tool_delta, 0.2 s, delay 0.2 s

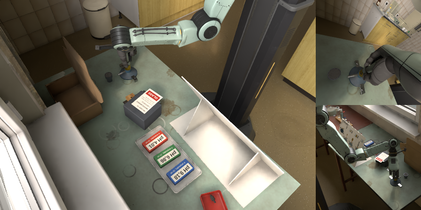R -151 771 838, 1 100 1, 4 -1 100, 21, tips 20 36 148, 31 76 150, 7 75 149, -14 51 67. Camera 855, 0 80 60, 100 0 0

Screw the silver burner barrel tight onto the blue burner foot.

R500501500501500499487t499500500i500501500m500501500r500499500
